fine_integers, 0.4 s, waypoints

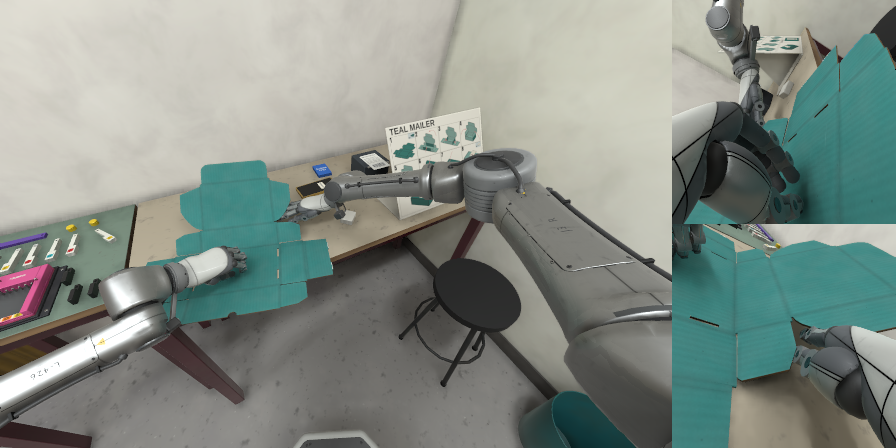R 710 67 858, -1 17 -99, 32 93 15, 38, tips 30 105 101, 28 152 109, 4 166 110, -19 156 105. L 537 250 884, 52 -6 -85, -47 81 -35, 10, tips 16 -38 134, 25 -64 135, 7 -64 135, -11 -64 131. Base. Camera 137 -2 1422, 73 -3 -69, -5 -100 0
71011,6732,85833,-5027,-30527,-2516,3782,3046,10474,10101,2803,15175,10879,434,16576,11036,-1893,15647,10529,53749,24977,88361,-7781,25090,-3035,986,1646,-3778,13403,2486,-6375,13509,693,-6395,13539,-1093,-6435,13137,0,0,0

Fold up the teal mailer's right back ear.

68429,7717,88918,-771,-29975,-3055,3790,3020,10490,10104,2887,15535,10404,446,16653,10956,-1877,15574,10532,53724,25048,87754,-7844,25155,-3015,2252,1446,-2478,13603,2469,-6397,13514,694,-6380,13531,-1095,-6432,13140,-1,3,7
